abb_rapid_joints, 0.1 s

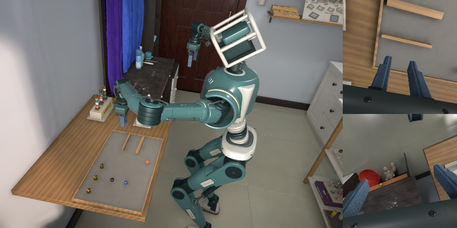R joints 123 72 -86 125 -60 112 -121, 302 -291 300, 0 0 -100, 0 100 0, 110. L joints 107 49 -111 98 100 -81 57, 479 250 127, -1 0 -100, -19 98 0, 28. Torso joints 330. Base. Camera -13 1121 883, 23 -79 -57, -94 -34 10
T_ROB_R: MoveAbsJ [122.7,72.2,-86.3,124.7,-60.1,111.7,-121.2], vmax, fine, tool0;
T_ROB_R: g_MoveTo 110.0;
T_ROB_L: MoveAbsJ [107.0,48.7,-111.3,97.8,100.1,-80.7,56.9], vmax, fine, tool0;
T_ROB_L: g_MoveTo 28.4;
Set_torso [329.6];
Set_base [0.0,0.0,0.0];

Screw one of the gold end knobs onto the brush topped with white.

T_ROB_L: MoveAbsJ [106.6,54.7,-113.5,96.3,98.6,-79.7,49.5], vmax, fine, tool0;
